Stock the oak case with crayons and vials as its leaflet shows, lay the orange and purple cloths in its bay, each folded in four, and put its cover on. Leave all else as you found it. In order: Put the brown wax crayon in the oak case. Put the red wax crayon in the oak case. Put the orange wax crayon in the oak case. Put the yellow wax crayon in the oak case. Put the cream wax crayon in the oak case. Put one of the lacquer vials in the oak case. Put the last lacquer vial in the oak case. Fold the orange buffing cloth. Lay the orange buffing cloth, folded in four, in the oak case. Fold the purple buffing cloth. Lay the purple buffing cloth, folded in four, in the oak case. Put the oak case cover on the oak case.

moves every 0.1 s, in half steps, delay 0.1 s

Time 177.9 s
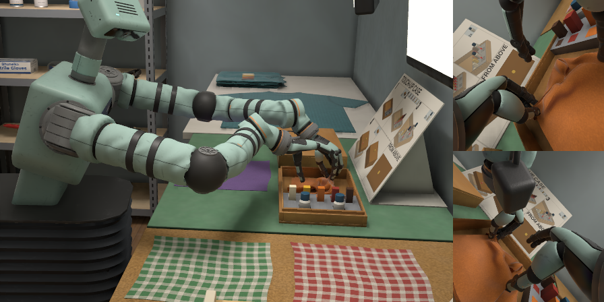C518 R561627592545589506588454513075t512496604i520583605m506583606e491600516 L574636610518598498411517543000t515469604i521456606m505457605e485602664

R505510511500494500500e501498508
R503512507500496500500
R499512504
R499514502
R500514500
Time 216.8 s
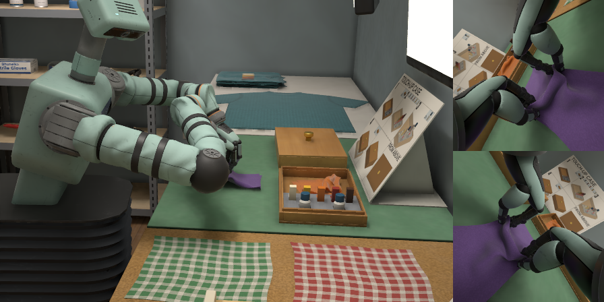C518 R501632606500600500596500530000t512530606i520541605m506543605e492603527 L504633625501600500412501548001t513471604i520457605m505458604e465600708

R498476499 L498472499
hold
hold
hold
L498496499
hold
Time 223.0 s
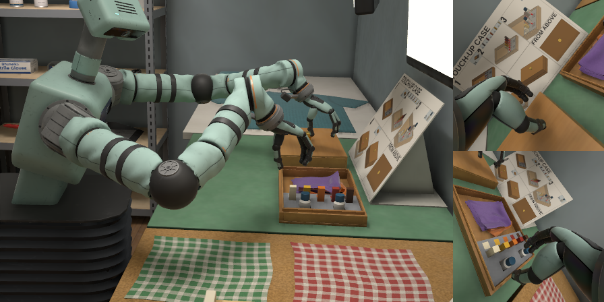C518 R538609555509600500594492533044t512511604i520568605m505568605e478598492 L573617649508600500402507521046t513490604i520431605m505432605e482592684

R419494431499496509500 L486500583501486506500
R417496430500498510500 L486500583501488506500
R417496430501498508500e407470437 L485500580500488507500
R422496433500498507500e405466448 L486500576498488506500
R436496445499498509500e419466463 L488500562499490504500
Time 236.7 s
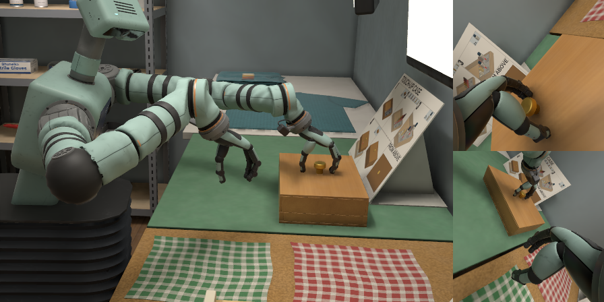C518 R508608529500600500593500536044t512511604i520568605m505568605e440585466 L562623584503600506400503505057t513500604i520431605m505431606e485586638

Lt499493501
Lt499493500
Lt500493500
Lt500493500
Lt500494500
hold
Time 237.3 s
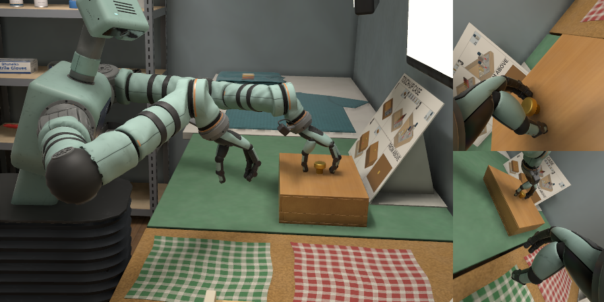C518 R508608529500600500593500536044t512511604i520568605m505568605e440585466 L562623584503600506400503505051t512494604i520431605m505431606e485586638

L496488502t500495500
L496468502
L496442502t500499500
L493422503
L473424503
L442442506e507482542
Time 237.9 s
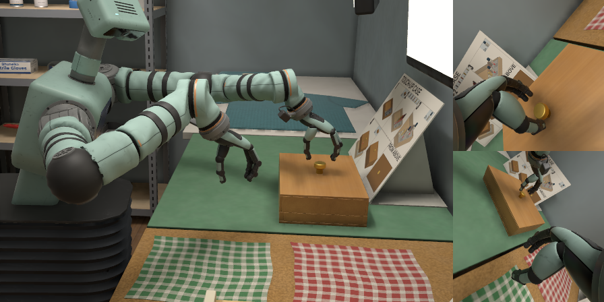C518 R508608529500600500593500536044t512511604i520568605m505568605e440585466 L562612584504600506400503505047t512490604i520431605m505430606e485581637

L423458509
L417468510
L427474507
L442480506
L463486504
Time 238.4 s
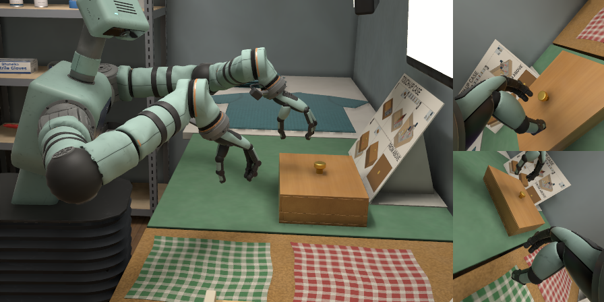C518 R508608529500600500593500536044t512511604i520568605m505568605e440585466 L544601586505600505400505505048t512491604i520431605m505430605e487578650

L482494502
hold
hold
hold
hold
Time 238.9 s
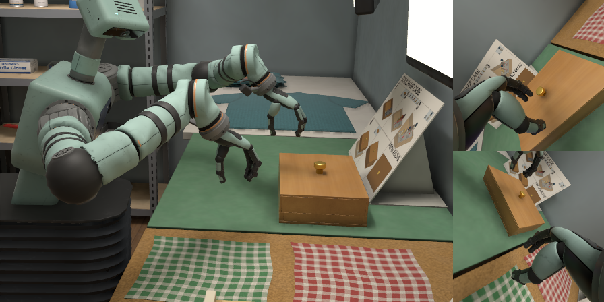C518 R508608529500600500593500536044t512511604i520568605m505568605e440585466 L539600586504600506400504505048t512491604i520431605m505430605e487577652

hold
hold
hold
hold
hold
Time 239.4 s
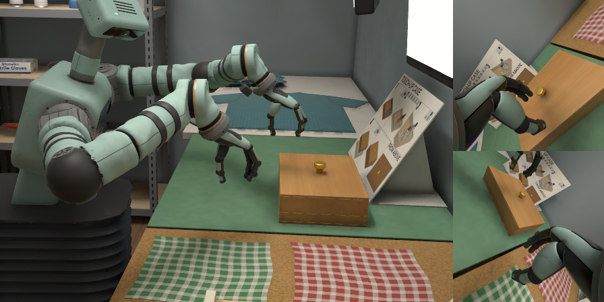C518 R508608529500600500593500536044t512511604i520568605m505568605e440585466 L539600586504600506400503505048t512491604i520431605m505430605e487577652

hold
hold
hold
hold
hold
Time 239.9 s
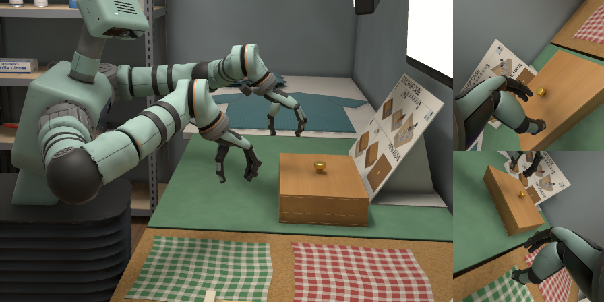C518 R508608529500600500593500536044t512511604i520568605m505568605e440585466 L539600586504600506400503505048t512491604i520431605m505430605e487577652

done
